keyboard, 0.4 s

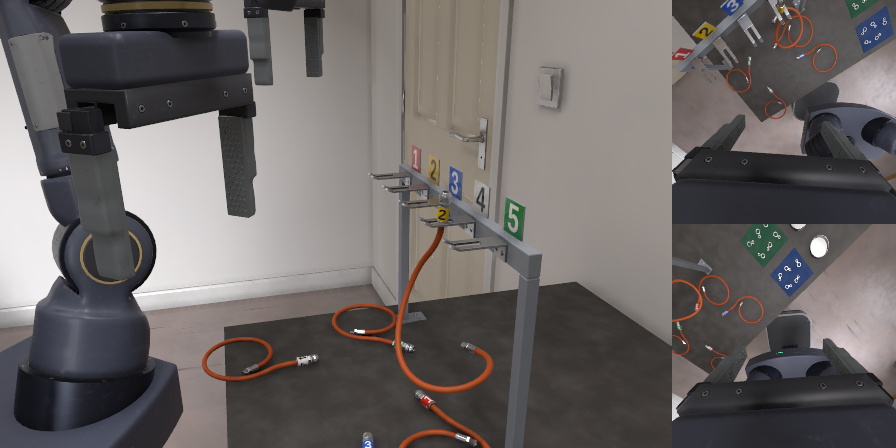R -103 117 344, 0 100 0, -45 0 -89, 110. L -58 44 710, 0 100 0, -45 0 -89, 110. Camera 525, -1 33 94, 100 3 0

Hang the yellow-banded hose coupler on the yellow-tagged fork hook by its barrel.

L> d7 f5 s3 q1 l2 x21
